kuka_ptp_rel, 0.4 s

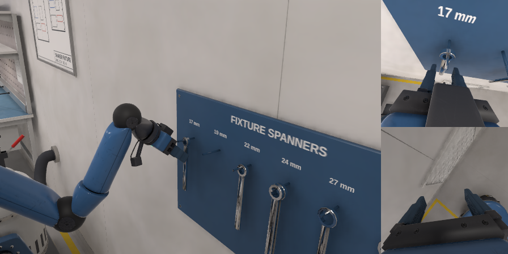R joints 0 0 103 0 -80 -136, 521 -216 896, 39 0 -92, -65 -71 -27, 94. L joints -21 46 107 -16 -107 10, 677 48 1320, 74 0 -67, 0 -100 0, 40. Torso joints 768. Camera 154 -706 1732, 57 75 -33, 80 -60 0

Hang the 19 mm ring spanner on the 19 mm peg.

R: PTP_REL {A1 -0.02, A2 0.19, A3 -0.32, A4 -0.01, A5 0.04, A6 0.01}
L: PTP_REL {A1 -9.30, A2 2.57, A3 -2.80, A4 -6.36, A5 -3.00, A6 4.53}
